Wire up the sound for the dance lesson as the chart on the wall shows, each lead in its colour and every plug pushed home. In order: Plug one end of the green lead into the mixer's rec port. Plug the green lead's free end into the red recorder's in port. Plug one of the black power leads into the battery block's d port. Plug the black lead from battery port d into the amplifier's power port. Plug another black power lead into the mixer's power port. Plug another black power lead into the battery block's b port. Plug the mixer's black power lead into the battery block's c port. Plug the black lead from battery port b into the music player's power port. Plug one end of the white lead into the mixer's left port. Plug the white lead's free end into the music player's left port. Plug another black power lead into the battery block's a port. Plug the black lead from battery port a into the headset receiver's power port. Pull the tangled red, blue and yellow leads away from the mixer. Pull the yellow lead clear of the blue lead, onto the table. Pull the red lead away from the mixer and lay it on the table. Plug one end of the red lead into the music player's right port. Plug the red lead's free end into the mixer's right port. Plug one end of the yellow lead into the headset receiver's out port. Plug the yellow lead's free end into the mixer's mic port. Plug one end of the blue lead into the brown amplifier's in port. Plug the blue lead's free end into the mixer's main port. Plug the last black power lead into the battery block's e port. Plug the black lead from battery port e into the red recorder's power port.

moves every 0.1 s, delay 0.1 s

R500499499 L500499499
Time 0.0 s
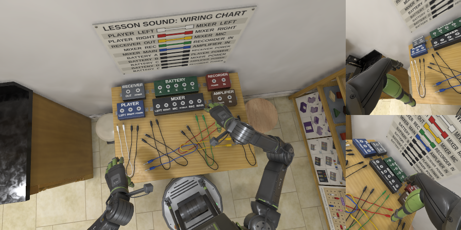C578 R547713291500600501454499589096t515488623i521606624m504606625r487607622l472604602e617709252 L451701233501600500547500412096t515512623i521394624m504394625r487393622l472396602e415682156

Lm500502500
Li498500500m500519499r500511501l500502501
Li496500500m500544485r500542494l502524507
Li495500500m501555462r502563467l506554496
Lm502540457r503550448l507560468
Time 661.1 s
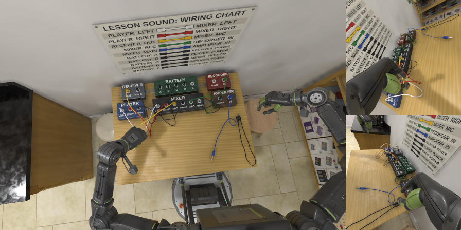C578 R609719302476591466418500557006t515532624i516562626m507544575r491540566l478539560e673680240 L462719267500600501430501428006t515469625i516438625m506456575r490460566l479461559e431706186

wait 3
R500499499
hold
R501499499 L501500499
hold
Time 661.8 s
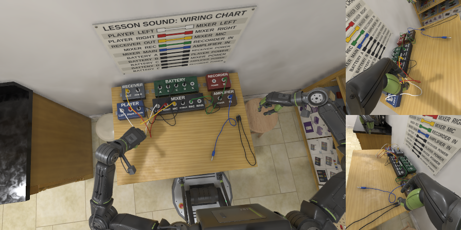C578 R609719301476591465418500557006t515532624i516562626m507544575r491540566l478539559e673680239 L462719267501600500430501429006t515469625i516438625m506456575r490460566l479461559e430706186

hold
hold
B501500495
B503502481
R501500500 B507503463
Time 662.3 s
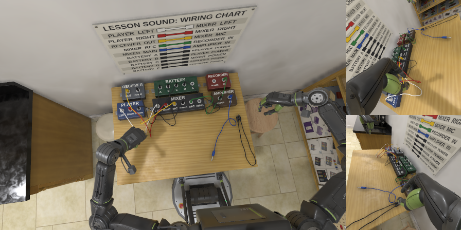C578 R610719301476591466418500557006t515532624i516562626m507544575r491540566l478539559e674680239 L462719267501600500430501429006t515469625i516438625m506456575r490460566l479461559e431706187

B509504449
B511504442
B511504445
L501498498 B509504453
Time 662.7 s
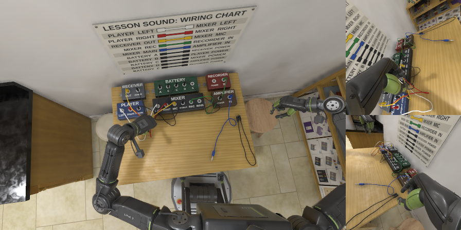C578 R626719297472591469427500568006t515532624i516562626m507544575r491540566l478539559e680680226 L475719284501600500420501440006t515469625i516438625m506456575r490460566l479461559e432706209

B505502469
B502501487
hold
hold
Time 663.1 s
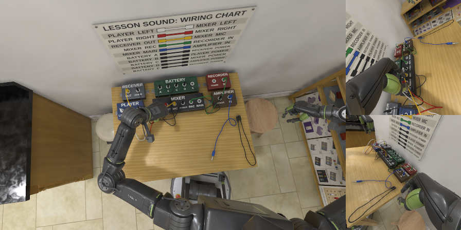C578 R637719292468591472434500575006t515532624i516562626m507544575r491540566l478539559e684680216 L485719294500600500415500448006t515469625i516438625m506456575r490460566l479461559e435706224

hold
hold
hold
hold
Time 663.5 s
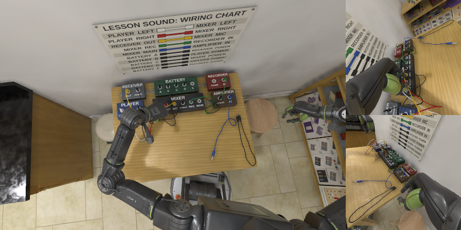C578 R636719292469591472434500575006t515532624i516562626m507544575r491540566l478539559e684680217 L485719294501600500415501448006t515469625i516438625m506456575r490460566l479461559e435706223

hold
L506501495502495501500
L512504493503490502500
L517507490504485503500
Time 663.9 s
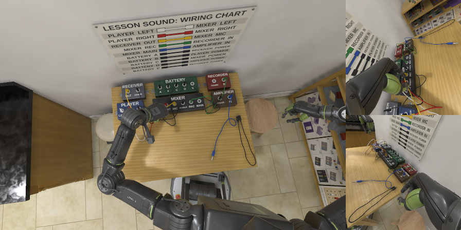C578 R636719292469591472434500575006t515532624i516562626m507544575r491540566l478539559e684680217 L486720294500600501416501445006t515469625i516438625m506456575r490460566l479461559e435706222

L522509488506481504500
L528511486506477506500
L532512485506474507500
L533513485507473508500e522528530
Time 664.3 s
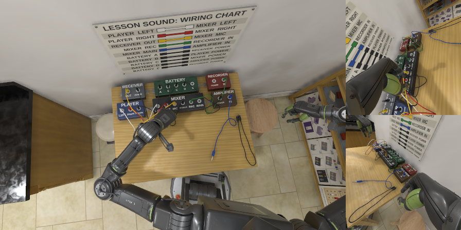C578 R636719292469591472434500575006t515532624i516562626m507544575r491540566l478539559e684680217 L495724289492599507435500424006t515469625i516438625m506456575r490460566l479461559e433704219

L532513486506473508500
L526509489504478506500
L518506492503484505500
L515506492502487504500
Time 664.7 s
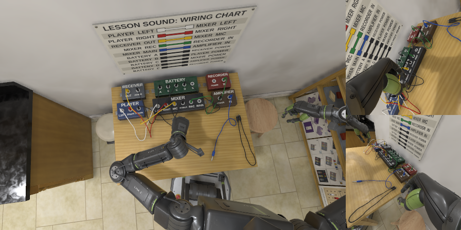C578 R636719293469591472433500575006t515532624i516562626m507544575r491540566l478539559e684680217 L508730284478597509467501406006t515469625i516438625m506456575r490460566l479461559e445717234

L515506492501487504500e522496529
L516505493501489504500e510468533
L513505495500490504500e505451533
L511507494499490504500e508447531
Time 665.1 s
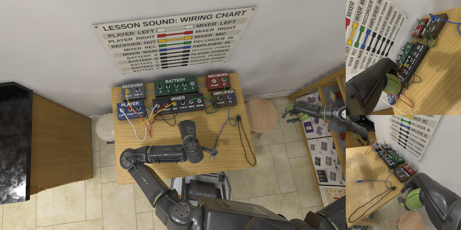C578 R636719292469591472434500575006t515532624i516562626m507544575r491540566l478539559e684680217 L515732281470595507485502401006t515469625i516438625m506456575r490460566l479461559e454714246

L510506494500490503500e515449528
L511505494500490503500e521453527
L513507493499488504500e532455528
Re499500502 L520511491499483506500e554452532
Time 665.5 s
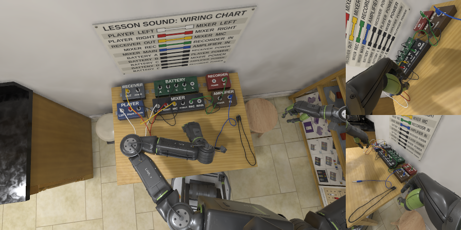C578 R636719292469591472434500575006t515532624i516562626m507544575r491540566l478539559e684680217 L519735279465593502500502400006t515469625i516438625m506456575r490460566l479461559e460693259

L525514490499477508500e572455531
L528515489498474510500e577470524
L530516488497473510500e574487515
L530517487497473509500e565497508
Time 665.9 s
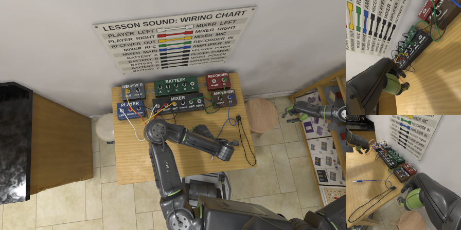C578 R637720292469591472434500575006t515532624i516562626m507544575r491540566l478539559e684680217 L529741275455589487532502405006t515469625i516438625m506456575r490460566l479461559e488675272

L529520487495473508500e559507502
L528520488494473507500e549514499
L528521488494473507500e545518496
L527522488493474506500e540520494
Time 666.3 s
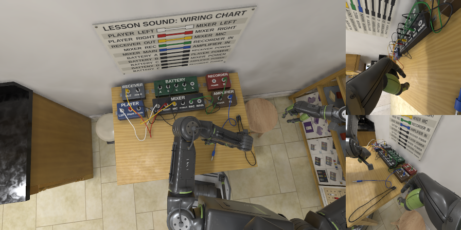C578 R637719292469591472433500575006t515532624i516562626m507544575r491540566l478539559e684680217 L543750269455581462567503426006t515469625i516438625m506456575r490460566l479461559e514677273

L526523488493475505500e536523492
L523523490494478504500e530524491
L518522491495481503500e523526492
L512520493496486502500e516521492
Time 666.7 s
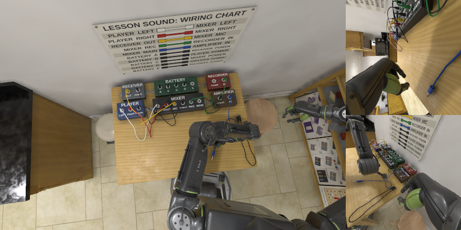C578 R637719292469591472433500575006t515532624i516562626m507544575r491540566l478539559e684679217 L555759264467572439589504455006t515469625i516438625m506456575r490460566l479461559e530687270

L508516495497490501500
L505513497498494500500
L502513497499497499500
hold
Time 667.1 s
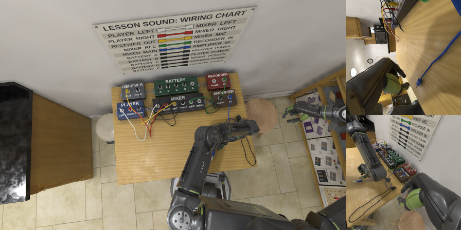C578 R637719292469591472433500575006t515532624i516562626m507544575r491540566l478539559e684679217 L560767261476568431595504471006t515469625i516438625m506456575r490460566l479461559e535695267

L499501499
hold
L499499499500500500500
hold
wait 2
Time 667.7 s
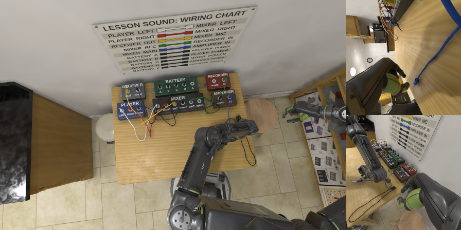C578 R637719292468591472434500575006t515532624i516562626m507544575r491540566l478539559e684679217 L561769261477568430596503471006t515469625i516438625m506456575r490460566l479461559e535696267

hold
L498499499
L497499499
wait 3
L499505499
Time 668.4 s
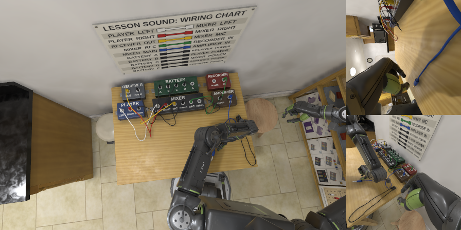C578 R637719292468591472434500575006t515532624i516562626m507544575r491540566l478539559e684679217 L560769261477568430596503471006t515469625i516438625m506456575r490460566l479461559e535696267

L499511498
L499516498e503518495
L499518499e503520494
L499516499e504517494
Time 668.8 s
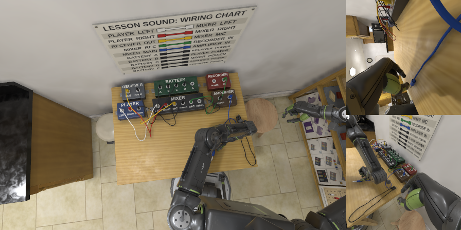C578 R637719292468591472434500575006t515532624i516562626m507544575r491540566l478539559e684680217 L561774261477568430596503471006t515469625i516438625m506456575r490460566l479461559e536700266

L499511499e504511495
L499508499e503509496
L499506499
L499504499
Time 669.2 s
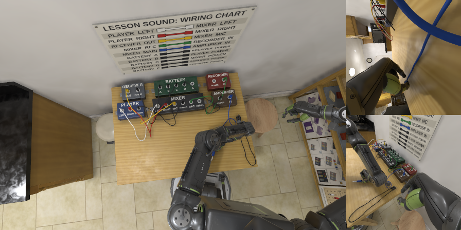C578 R637719292468591472434500575006t515532624i516562626m507544575r491540566l478539559e684680217 L561780261477568430596503471006t515469625i516438625m506456575r490460566l479461559e537706264

L498503499t501500500
L498502498
Lt503500500
hold
Lt504499500
Lt503494500i500503501
Lt502494500
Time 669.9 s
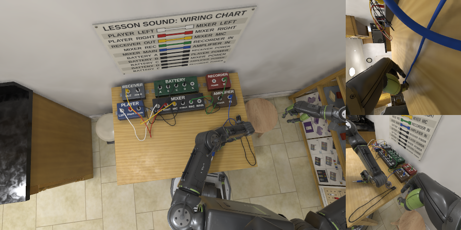C578 R637719292468591472434500575006t515532624i516562626m507544575r491540566l478539559e684680217 L561780261477568430596504471006t513469624i515438625m506456575r490460566l479461559e537707264

Lt502494500i501505500
Lt502494500i501507500
Lt501495500i501508500
Lt501494500i501509499
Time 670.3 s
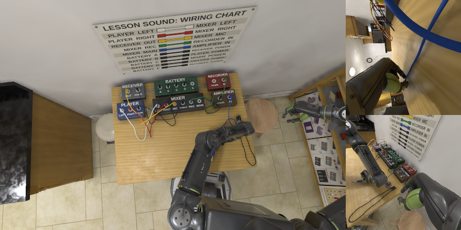C578 R637719292468591472434500575006t515532624i516562626m507544575r491540566l478539559e684680217 L560780261476568430596504471000t514463625i515441627m506456575r490460566l479461559e537707264

Lt501493499i502511497
hold
Lm500500499r500500499
Lt502492497i503514496m500500497r500500498l500499499
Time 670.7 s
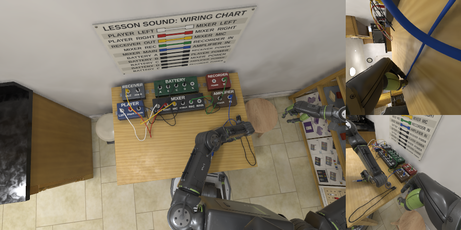C578 R637719292469591472433500575006t515532624i516562626m507544575r491540566l478539559e684680217 L560780261476568430596504471000t514459625i516443627m506456575r490460566l479461559e537707264

Lr500500497l500499498
Li502514496m500500497r500500497l501500497
Lm500500497r500500497l501500498
Lm500500497l500499498
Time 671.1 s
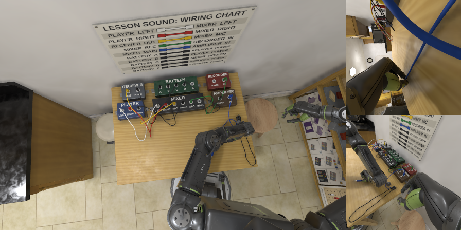C578 R637719292469591472434500575006t515532624i516562626m507544575r491540566l478539559e684680217 L560780261476568430596504471000t514459625i516445627m506456572r490460563l479461557e537707264

Lr500499498
Lm500500498
R497498500 L500499498m500500499
R495497502501500500500 L500496498
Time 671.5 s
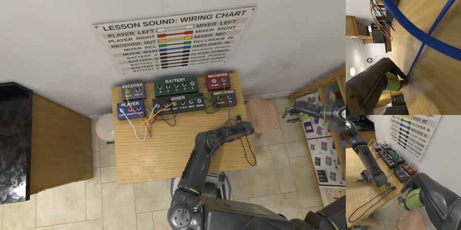C578 R637719292468591472434500575006t515532624i516562626m507544575r491540566l478539559e684680217 L560780261476568430596504471000t514459625i516445627m506456568r490459561l478460555e537707264

R493496503502500500500 L498492499500501500500
R491497503503501500500 L496487501500502500500l500500499e500489504
R490499504503501500500 L494483504499504500500t501492497m500500499r499499498e500482504
R490500505503501500500 L493480507499506500500m500500498l500500498e500479504
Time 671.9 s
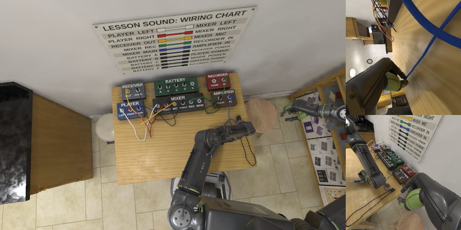C578 R634719294468591475434497575006t515532624i516562626m507544575r491540566l478539559e683680217 L560777262475568431595504469000t514460625i516445626m506456568r490459561l478460555e536704265

R489501505503500500500 L490476511499509500500e500478506
R488502506503501500500 L487473515498513501500i502511497r500500499e499475505
R487502506503501500500 L485471520497517501500e500473504
R486502507504501500500 L484470524497519501500e500471503
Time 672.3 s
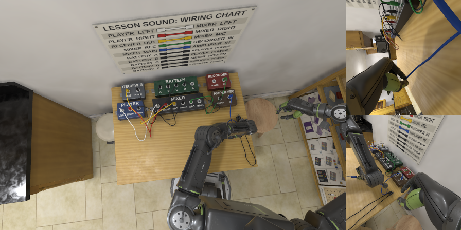C578 R629720298468592479435494576006t515532624i516562626m507544575r491540566l478539559e682680219 L555766268463566434589503454000t515461625i516446626m507456566r490458559l478460553e535694268

R485504508505501500500 L484472527497521501500e496475503
R484503509505501500500 L484473528497522502500t501490497m500499499
R483504509505501500500 L486475528497522502500r500499499
R482504509505501500500 L488475530498522502500e490485503
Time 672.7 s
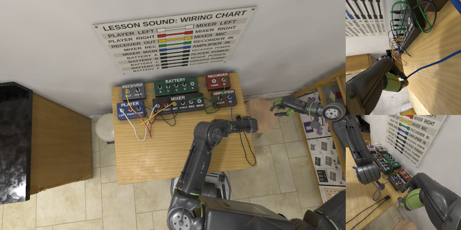C578 R623722302468594486436489576006t515532624i516562626m507544575r491540566l478539559e681681222 L547754280443562446570502428000t515461625i517447626m506456565r490458559l478460553e533682269

R482505509505501500500 L490477530498522503500e486492504
R482505510505501500500 L491478531498522503500m500501501r500500501e486490503
R482505510505501500500 L493479531498523503500r500501501l501500501e488492503
R483506509506502500500 L496479530498523503500m500501502r500501502e485493503
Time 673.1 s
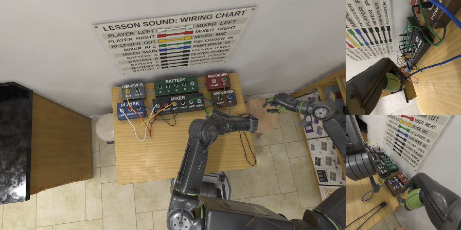C578 R616725307467594493437484576006t515532624i516562626m507544575r491540566l478539559e679682225 L543744295426558467542501409000t515461625i517447626m507456566r490458558l478460553e528676271

R483505508506502500500 L498479530499523503500
R482505509505501500500 L499480530500523503500l500500501
R482506509505501500500 L501482529499524503500m500500501
R483506510505501500500 L503482529499524503500
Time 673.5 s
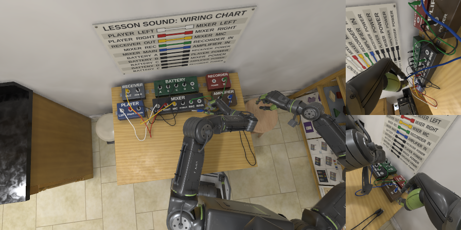C578 R609728312467595501438478576006t515532624i516562626m507544575r491540566l478539559e676684228 L542735310416553494508501400000t515461625i517447626m506456567r490458560l479460554e522670271

R483506509505501500500 L504482526500522503500
R482506509505501500500e491501510 L505484522500519502500e485494501
R482506509506501500500 L505488517500516501500e483503503
R482506510506501500500 L503491512501512500500e485505503
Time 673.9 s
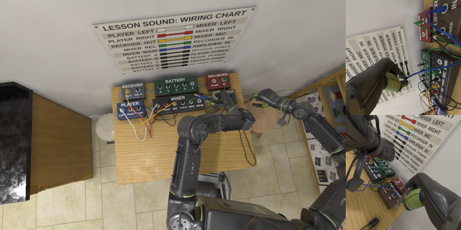C578 R602731317467594508439472575006t515532624i516562626m507544575r491540566l478539559e673685232 L545728322416550520477499403000t515461625i517447626m506456568r490458560l478460555e517664271

R483507509505501500500 L500491507500505496500e486503502
R483507509505502500500 L498492503497498490500m500500499e486500501
R483507509505502500500 L495495502495494485500r500500499l500500499
R483506509505501500500 L494497503495493481500m500499498
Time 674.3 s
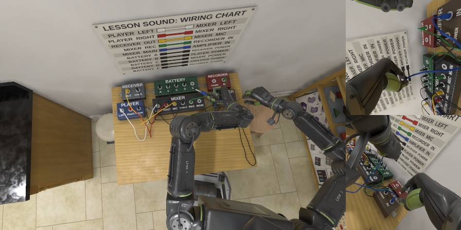C578 R595734322468593516441467574006t515532624i516562626m507544575r491540566l478539559e669686236 L545725325422558523472500404000t515461625i517447626m506456567r490458560l478460555e510665272

R482507509505501500500 L492499503495491476500r500499498
R482508509505501500500 L491501504495489472500l501499499
R483508508505501500500 L490503504495489469500e463508498
R483508508505501500500 L490505504496489468500e462510496
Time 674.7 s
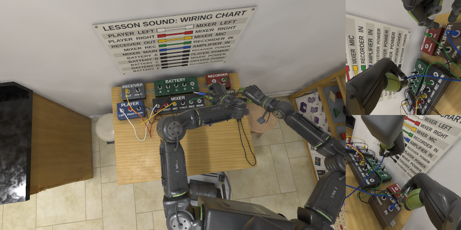C578 R588738327468592523442461572006t515532624i516562626m507544575r491540566l478539559e663687241 L543727327447584508486500401000t515461625i517447626m506455566r490458558l479459553e497666272

R484508508505501500500 L490506503497488467500m500500499
R485508507505501500500 L489509502499488467500
R487507506504501500500 L489510502501488468500
R487507505504501500500 L490512501502488468500
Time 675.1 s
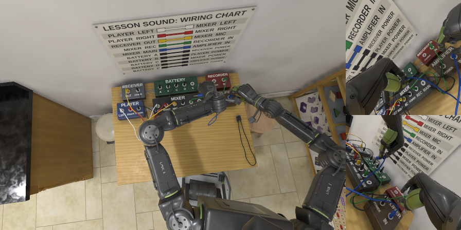C578 R581742331468590530443457570006t515532624i516562626m507544575r491540566l478539559e657688245 L541731328493600500504501400000t515461625i517447626m507455565r490458558l479459553e479672269

R489507505504501500500e491505504 L491514501503489468500e462525482
R490507504503501500500e490515504 L491516501504489469500e465525482
R491507503502501500500 L493518500505490473500e473527482
R493506503502501500500 L495518499505492477500e481525485
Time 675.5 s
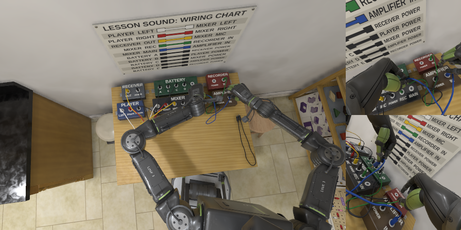C578 R577746335469589534444454569006t515532624i516562626m507544575r491540566l478539559e653691248 L538737330538592508521500402000t515461625i517447626m507455565r490458558l479459553e462683261

R495507502502501500500 L496519499504494483500
R496506501502500500500 L498516499503495488500
R498505500502500500500 L500514498502497493500
R498505499 L500512499502498496500
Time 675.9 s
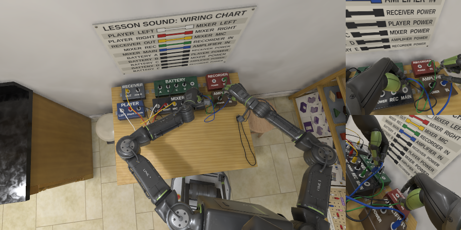C578 R574749337469588537444452567006t515532624i516562626m507544575r491540566l478539559e650698248 L537745330557580517529499404000t515461625i517447626m507456565r490458558l479459553e455693255

R499503498 L500506499
hold
hold
hold
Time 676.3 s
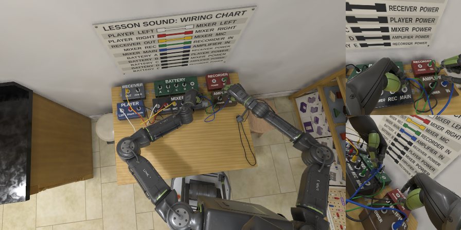C578 R574750337469588537444452567006t515532624i516562626m507544575r491540566l478539559e650700248 L537748330559579519530500405000t515461625i517447626m507456565r490458558l479459553e455696254

hold
L502499499
R501499497 L503498500
hold
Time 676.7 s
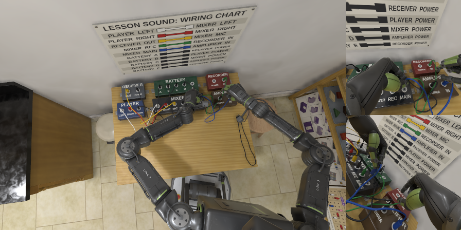C578 R574750337469588537444452567006t515532624i516562626m507544575r491540566l478539559e650700248 L537748330559579519530500405000t515461625i517447626m507456565r490458558l479459553e455696254

L501498499
hold
hold
hold
R496499491500503500500 L502501499
